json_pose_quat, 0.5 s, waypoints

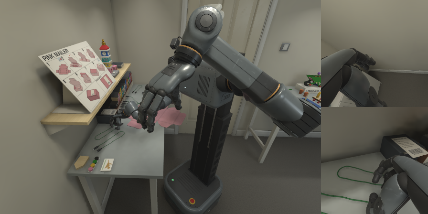R 494 -382 49, 45 11 -89, 12 -99 -6, 11, tips 17 27 108, 26 65 109, 6 44 75, -13 40 66. L 557 240 523, 0 0 -100, -100 0 0, 96, tips 17 13 122, 29 -106 123, 6 -107 125, -18 -107 121. Base. Camera 769 509 743, -53 -68 -51, -79 61 0
{"right": {"position": [0.494, -0.382, 0.049], "rotation": [0.042, -0.970, -0.053, -0.233], "gripper": 0.011, "thumb": [0.017, 0.027, 0.108], "index": [0.026, 0.065, 0.109], "middle": [0.006, 0.044, 0.075], "ring": [-0.013, 0.040, 0.066]}, "left": {"position": [0.557, 0.240, 0.523], "rotation": [0.001, -0.707, 0.707, 0.000], "gripper": 0.096, "thumb": [0.017, 0.013, 0.122], "index": [0.029, -0.106, 0.123], "middle": [0.006, -0.107, 0.125], "ring": [-0.018, -0.107, 0.121]}, "base": [0.000, 0.000, 0.000]}

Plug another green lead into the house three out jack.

{"right": {"position": [0.603, -0.335, 0.039], "rotation": [0.068, -0.960, -0.151, -0.227], "thumb": [0.017, 0.028, 0.108], "index": [0.025, 0.065, 0.109], "middle": [0.006, 0.044, 0.074], "ring": [-0.013, 0.041, 0.066]}, "left": {"position": [0.556, 0.240, 0.523]}}
